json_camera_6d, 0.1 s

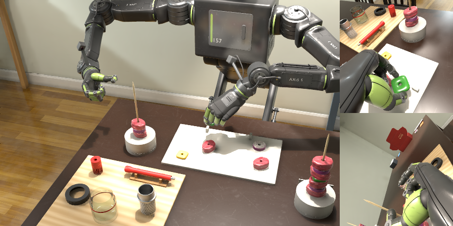R -197 -85 1334, 83 18 -54, -53 56 -63, 34, tips 16 13 109, 15 81 110, 7 43 74, -10 40 66, -21 39 60. L 145 22 1378, -17 57 80, 82 -37 44, 17, tips 15 -25 124, 15 -70 126, 7 -44 68, -10 -40 60, -21 -39 54. Base. Camera 917, -5 -81 -59
{"right": {"position": [-0.197, -0.085, 1.334], "rotation": [-0.190, -0.807, -0.559, -0.531, 0.564, -0.633], "gripper": 0.034, "thumb": [0.016, 0.013, 0.109], "index": [0.015, 0.081, 0.110], "middle": [0.007, 0.043, 0.074], "ring": [-0.010, 0.040, 0.066], "little": [-0.021, 0.039, 0.060]}, "left": {"position": [0.145, 0.022, 1.378], "rotation": [-0.552, -0.728, 0.407, 0.817, -0.373, 0.439], "gripper": 0.017, "thumb": [0.015, -0.025, 0.124], "index": [0.015, -0.070, 0.126], "middle": [0.007, -0.044, 0.068], "ring": [-0.010, -0.040, 0.060], "little": [-0.021, -0.039, 0.054]}, "base": [0.000, 0.000, 0.000]}

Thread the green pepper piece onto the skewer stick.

{"right": {"position": [-0.197, -0.084, 1.334], "rotation": [-0.190, -0.807, -0.560, -0.531, 0.564, -0.632], "gripper": 0.034, "thumb": [0.016, 0.014, 0.110], "index": [0.016, 0.080, 0.110], "middle": [0.007, 0.044, 0.074], "ring": [-0.010, 0.040, 0.065], "little": [-0.021, 0.039, 0.059]}, "left": {"position": [0.110, -0.003, 1.345], "rotation": [-0.557, -0.724, 0.406, 0.812, -0.372, 0.450], "gripper": 0.002, "thumb": [0.015, -0.031, 0.123], "index": [0.015, -0.064, 0.124], "middle": [0.007, -0.044, 0.065], "ring": [-0.010, -0.040, 0.059], "little": [-0.021, -0.040, 0.053]}, "base": [0.000, 0.000, 0.000]}
